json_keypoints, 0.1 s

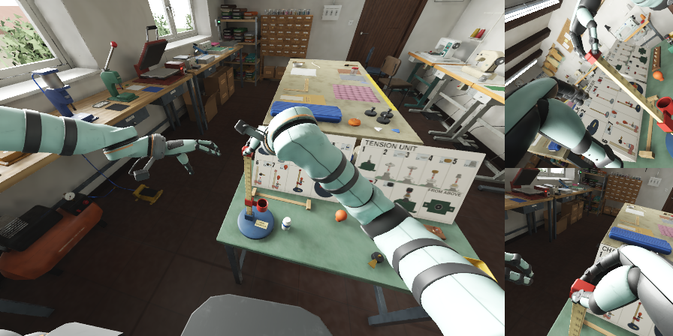R 459 80 381, 11 58 -81, 99 -11 5, 12, tips 15 28 104, 17 53 105, 5 52 105. L 450 212 327, 24 -38 -89, -47 76 -45, 81, tips 13 10 103, 18 -89 104, 3 -89 105. Base. Camera 100 14 666, 71 11 -70, 14 -99 -1
{"right": {"points": [446.7, 11.1, 478.5, 443.7, 82.2, 380.6, 475.3, 78.7, 382.2], "thumb": [14.6, 28.1, 104.2], "index": [16.9, 52.8, 105.2], "middle": [4.5, 52.3, 105.3]}, "left": {"points": [420.7, 258.5, 434.0, 425.9, 250.5, 304.3, 473.4, 174.4, 349.8], "thumb": [12.7, 10.3, 103.3], "index": [17.8, -89.0, 104.3], "middle": [3.4, -89.5, 105.3]}, "base": [0.0, 0.0, 0.000]}

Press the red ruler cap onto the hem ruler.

{"right": {"points": [446.8, 10.8, 479.2, 443.2, 82.1, 381.3, 475.9, 78.5, 383.1], "thumb": [14.5, 27.5, 104.1], "index": [17.4, 53.6, 105.2], "middle": [5.1, 53.1, 105.1]}, "left": {"points": [421.1, 258.7, 433.5, 426.3, 250.7, 303.8, 473.8, 174.6, 349.4]}}
